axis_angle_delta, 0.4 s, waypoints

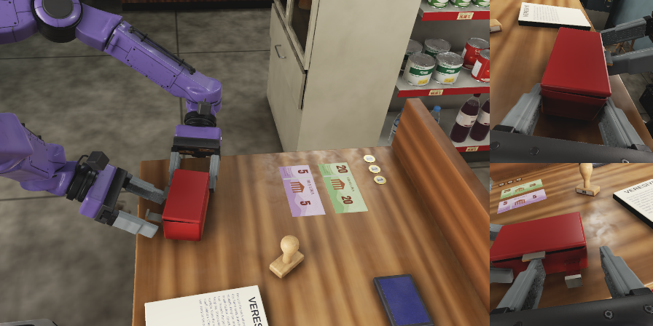R 518 -8 48, 86 -18 -47, -20 -98 0, 72. L 592 81 28, -18 -88 -43, -98 20 0, 70. Camera 584 -582 689, 13 73 -67, 99 -14 4

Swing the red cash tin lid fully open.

right position: 2.1 -0.4 5.0; rotation: -0.02 -0.96 0.28 0.2
left position: 0.0 0.0 0.1; rotation: 0.25 -0.02 0.97 0.1; gripper: 5.0
